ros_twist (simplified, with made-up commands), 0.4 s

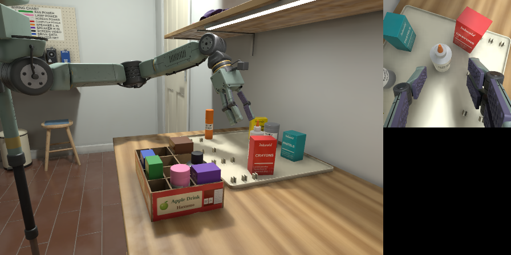R 832 -196 929, 22 -53 -82, -91 -41 1, 58. Base. Camera 495 -831 1082, 26 93 -26, 96 -27 2

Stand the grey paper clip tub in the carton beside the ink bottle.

twist: {linear: {x: 0.222, y: 0.087, z: 0.002}, angular: {x: -0.01, y: -0.01, z: 0.25}}
gripper: {position: 0.065}
cmd_vel: {linear: {x: 0.000, y: 0.000}, angular: {z: 0.000}}
